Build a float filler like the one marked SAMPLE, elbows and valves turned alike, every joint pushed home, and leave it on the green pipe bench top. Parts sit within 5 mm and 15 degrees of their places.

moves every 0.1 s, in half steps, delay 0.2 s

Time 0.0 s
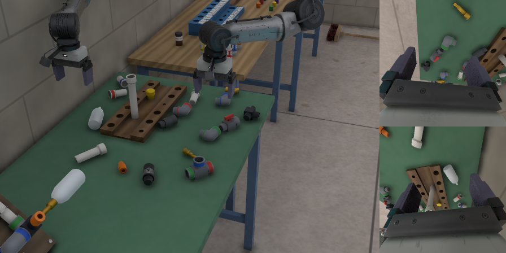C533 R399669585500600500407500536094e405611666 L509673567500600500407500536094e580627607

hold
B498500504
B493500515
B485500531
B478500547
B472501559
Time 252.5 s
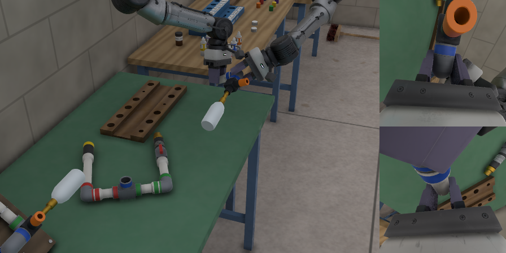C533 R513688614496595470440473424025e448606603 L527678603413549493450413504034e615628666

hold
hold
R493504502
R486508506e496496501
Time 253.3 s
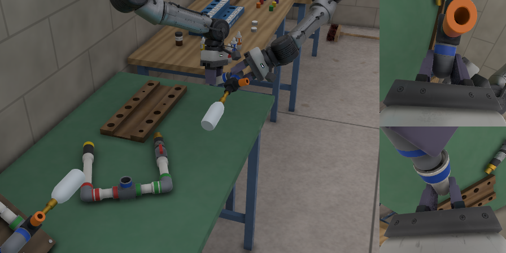C533 R510690616495595470440473425025e446606604 L527678603413549494451413504034e615628666

hold
hold
hold
R508496502503504499500
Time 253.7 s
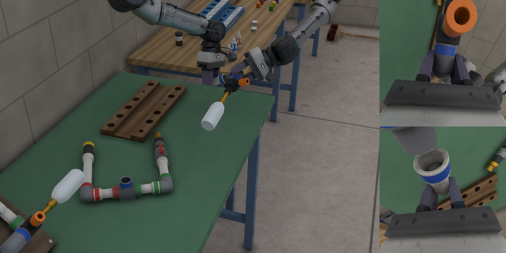C533 R508692617495595470440473424025e444606605 L528678603413549494450413504034e615628666

R514492502504508499500
R518488497
R519488491502502501500
R518488489
R519490487
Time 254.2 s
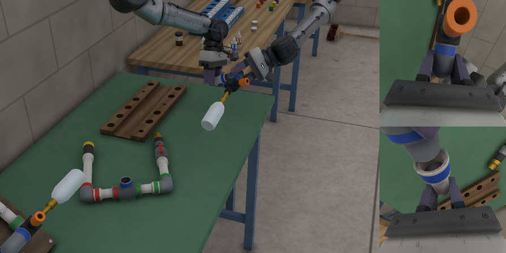C533 R510690617494596472437475426025e446606604 L528678603413549494450413504034e615628666

R516490488 L495502503
R516492490 L490506505
R513492492 L487508508
R518488489 L481510513
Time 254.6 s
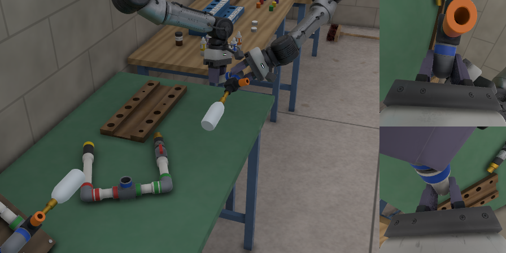C533 R514688615494596473437475426025e448606603 L527678603413549494450413504034e615628666

R524484484 L476512516
R529482482 L471514518
L471514520
hold
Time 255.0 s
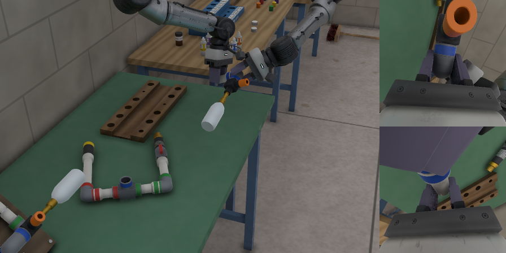C533 R514688615492596474438475426025e449606602 L527679603413549493451413504034e615628667

hold
hold
R519488487 L478508516
R511492493 L486502512
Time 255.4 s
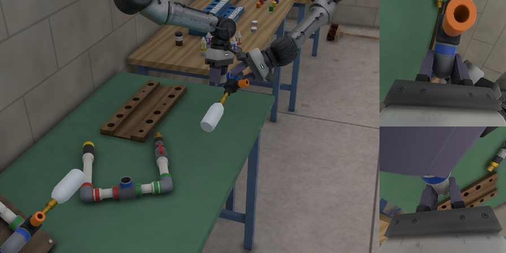C533 R514688615491596475437475426025e449606602 L527679603413549492451413504034e615629667

R501496496 L492498506
R496502501 L500496500
R496504501 L503496499
hold
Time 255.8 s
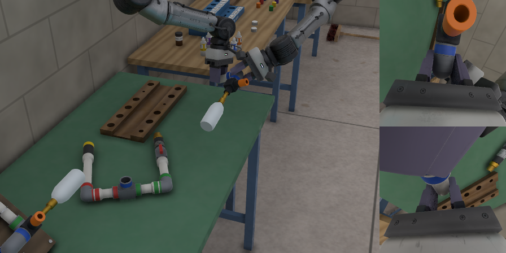C533 R514688615493596474437475426025e449606603 L527678603414550492450414504034e615628667

R496502501
hold
R496502501498500499519
R496504501
hold
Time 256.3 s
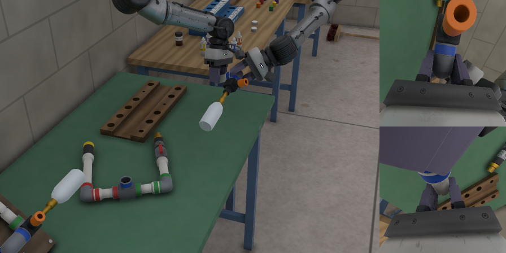C533 R514688615494596473437476426025e448606603 L527678603413550492450413505034e615628667

hold
hold
hold
R500498500
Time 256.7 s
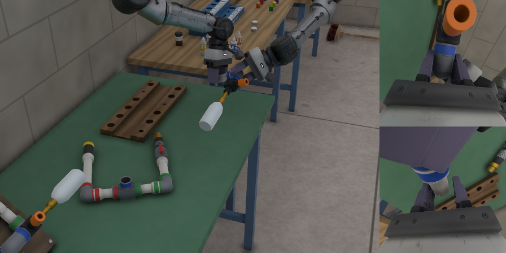C533 R513688615494596473437475427043e448606603 L527678603413549494450413504034e615628666

R499490502e502492492
R501480504
R501464509
R502452515 L504498501
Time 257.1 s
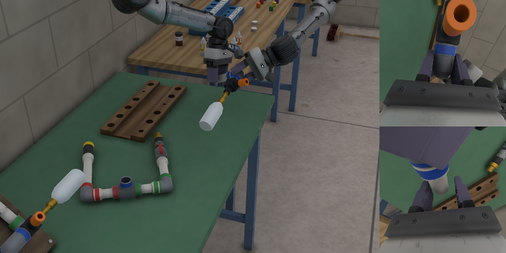C533 R513687616494596472437475427044e448606603 L527678603413549494450413504034e615628666

R500446515 L525498508
R493450508500498500540 L552496514496504499500
R480464498500500500540 L593496525494508500500e575492530
R464480489500500500540 L621492534492510500500
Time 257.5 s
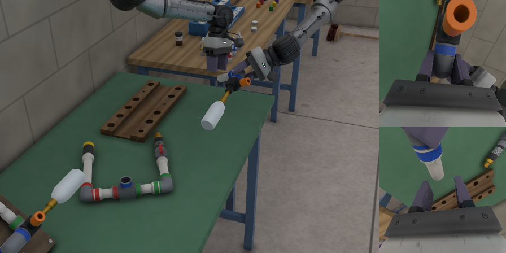C533 R513677618495596472437475427044e446603602 L530678604413549494450413504034e617628667

R464492487500500500540 L640492540488514498500
R474498490500500500540 L640490542484518499500
R485498493500500500533 L640490542480526498500
L639490544476532497500e576470545
